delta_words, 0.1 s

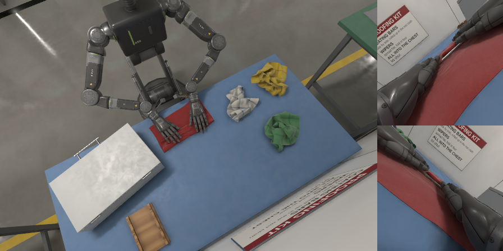R -180 1213 448, 31 89 -33, 61 -46 -65, 30, tips 55 104 74, 27 144 97, 4 154 101, -17 145 97, -40 123 85. L -30 1217 515, 9 89 -44, -21 45 87, 28, tips 55 -105 74, 27 -143 97, 4 -153 103, -17 -144 98, -40 -123 85. Base. Camera 2019, -6 92 38, 100 6 0

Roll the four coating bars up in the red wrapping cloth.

R right 2 down 4 near 7 tipaway 1 tipleft 1 close 1t500500500i500500500m499497504r499495506l500500500 L right 5 down 3 near 9 tipaway 1 open 1t500501501i500502502m500500500r500500500l500500500 B500500500
